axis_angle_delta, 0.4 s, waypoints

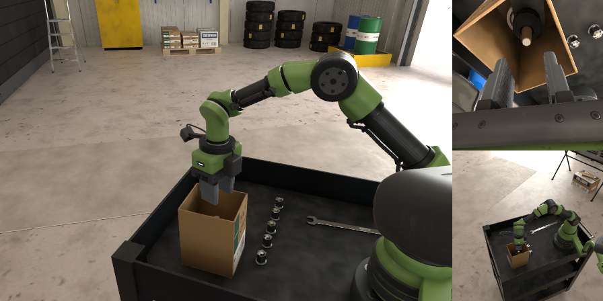R 374 84 1057, -1 1 -100, -11 -99 -1, 38. Camera 88 532 1445, 45 -75 -48, -85 -52 2

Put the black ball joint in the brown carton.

position: 0.0 0.0 7.3; rotation: -0.84 -0.55 -0.02 0.7
